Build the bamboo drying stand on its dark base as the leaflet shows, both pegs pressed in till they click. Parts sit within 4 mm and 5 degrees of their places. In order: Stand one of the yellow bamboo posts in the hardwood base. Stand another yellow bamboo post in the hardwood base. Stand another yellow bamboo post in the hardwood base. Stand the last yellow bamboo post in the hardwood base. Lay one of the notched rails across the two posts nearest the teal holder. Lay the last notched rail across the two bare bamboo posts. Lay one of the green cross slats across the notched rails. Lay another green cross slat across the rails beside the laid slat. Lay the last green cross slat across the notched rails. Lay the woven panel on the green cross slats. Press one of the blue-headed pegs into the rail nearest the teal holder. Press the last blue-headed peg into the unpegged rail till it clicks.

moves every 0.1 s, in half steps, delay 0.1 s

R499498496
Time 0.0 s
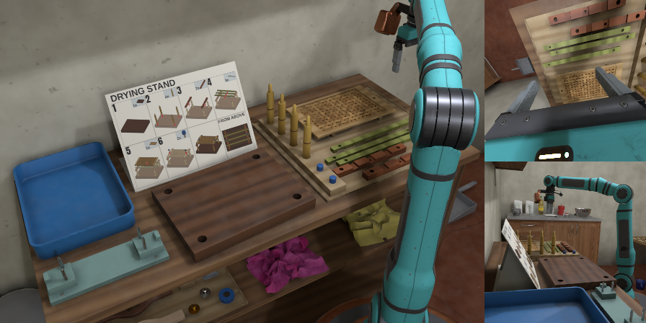C538 R627680585500600500412500453110

B495500500
B481500500
R501494496 B466500500
B457500500
B459500500
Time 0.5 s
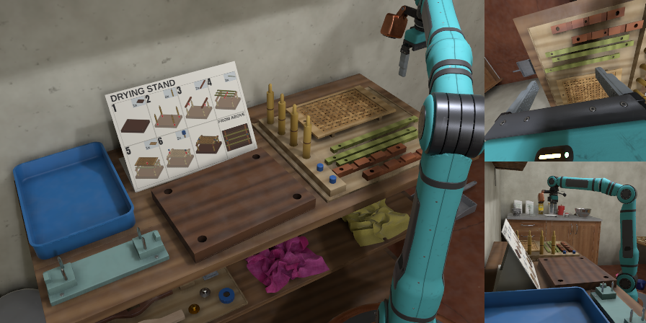C538 R633680573500600500412500453110

B471500500
B487500500
hold
hold
hold
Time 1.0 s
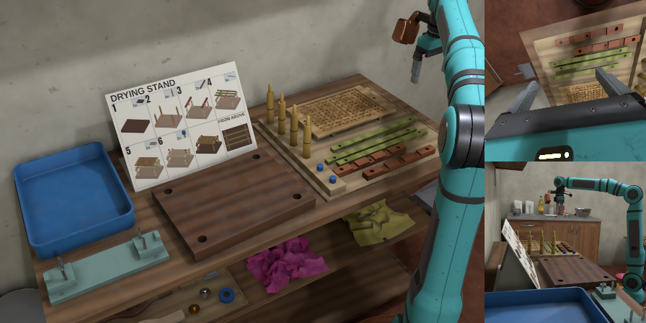C538 R636681568500600500412500453110

hold
hold
hold
R491498496500506500500
R479498493500512500500
R453502488500518500500
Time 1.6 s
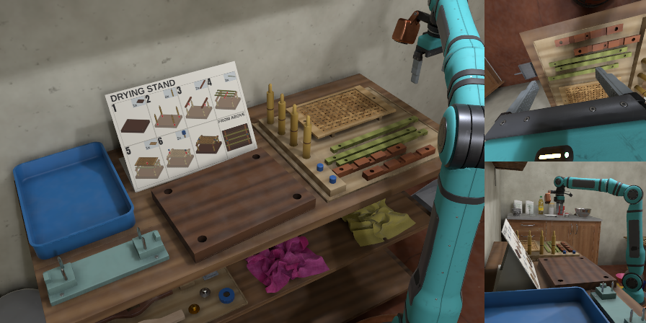C538 R636680567500600500411500455110

R431504483500524500500
R407508480500532500500
R392508477500538500500
R384508476502540499500
R382508476500542500500
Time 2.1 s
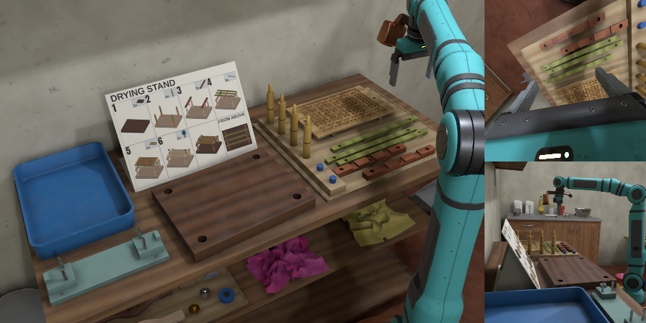C538 R620682564500600500403500474110

R384510476501544502500
R384510478501544502500
R384508476501544502500
R382508476501544502460
R382510476501544502460
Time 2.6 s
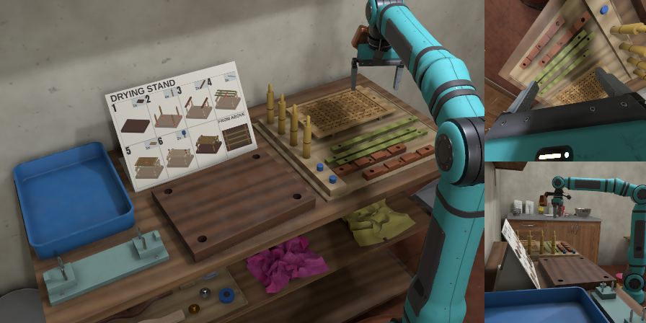C538 R589685559500600500401500513110

R382510476501542502460
R382510476500540500465
R382512476500540500500
R386520477501540502500
R397526480501540502500
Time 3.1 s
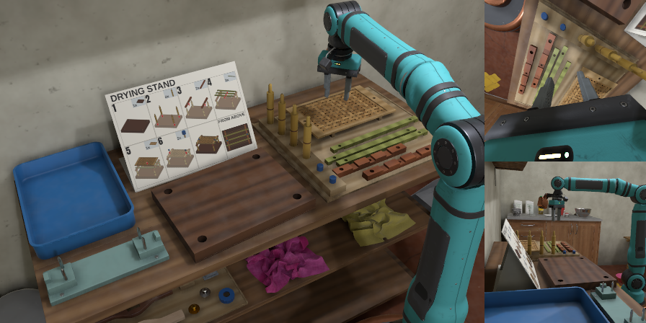C538 R562688554501600500411501545045

R423534484501540502500
R451538488499536502500
R478534494501526502500
R493524498
R499514498
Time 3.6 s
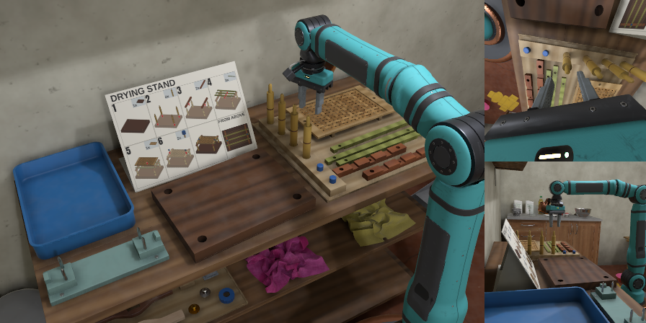C538 R548696551500600500427500568045

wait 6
R501496498
hold
hold
R501498498
hold
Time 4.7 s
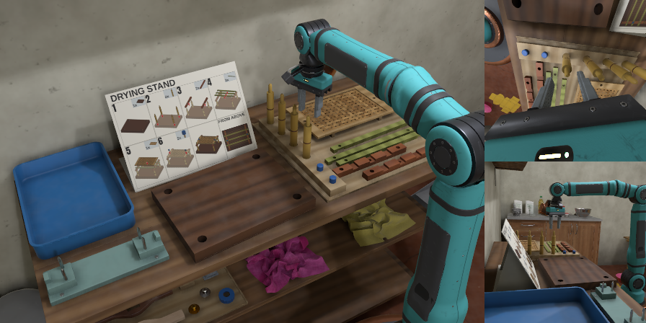C538 R548697551500600501427500568045

hold
R498504499
R496510501
R496522501498500501500
R499534498
R501554498
R501568498
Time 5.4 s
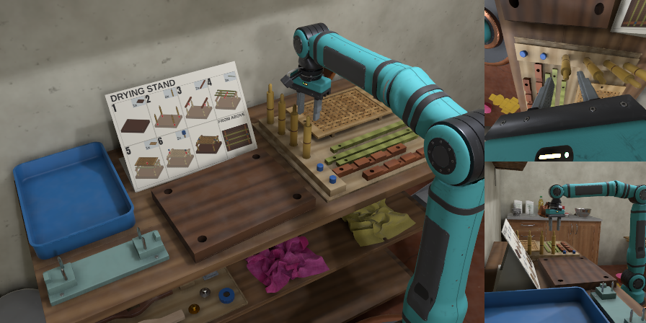C538 R547701552500600500427500568045

R499568498
R499558498
R499540498
R501526498
hold
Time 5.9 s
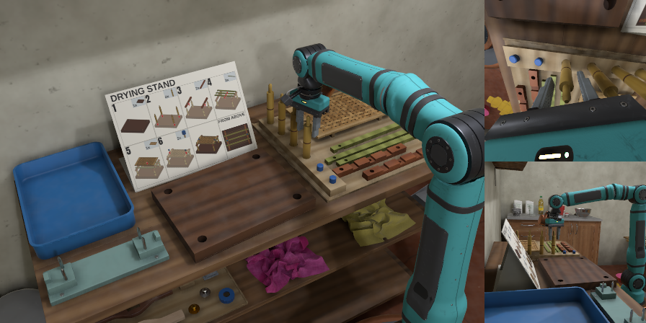C538 R547716552500600499427500568045

hold
hold
R500498500502500499460
R500498500500500500460
R501498498500500500460
